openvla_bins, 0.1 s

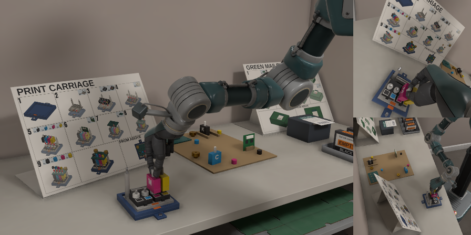R -52 127 878, -8 97 23, -48 -23 85, 0, tips 16 38 124, 17 56 125, 6 44 67, -10 38 59, -21 39 54. Base. Camera 445, 1 -97 -26

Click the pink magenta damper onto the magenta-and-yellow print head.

129 129 129 127 127 128 0 128 128 128 128 128 128 128 128 128 128 128 128 128 128 128 128 128 128
